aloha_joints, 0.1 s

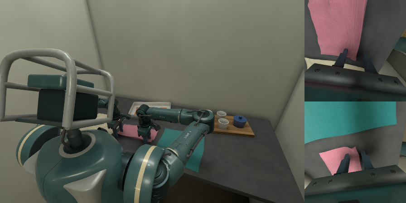R joints 95 27 -97 112 -91 84 -2, 396 -58 14, 6 -1 -100, -100 6 -6, 35. L joints 106 40 -107 117 96 -78 -19, 395 135 24, 2 0 -100, -100 7 -2, 45. Torso joints 252. Base. Camera -192 -335 635, 81 32 -49, 33 -94 -6
[1.843, 0.696, -1.870, 2.040, 1.683, -1.366, -0.340, 0.41, 1.658, 0.471, -1.686, 1.949, -1.586, 1.474, -0.035, 0.32, 0.252, 0.000, 0.000, 0.000]

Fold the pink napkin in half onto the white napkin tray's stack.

[1.837, 0.690, -1.874, 2.053, 1.661, -1.355, -0.318, 0.35, 1.652, 0.470, -1.686, 1.939, -1.578, 1.474, -0.045, 0.32, 0.252, 0.000, 0.000, 0.000]
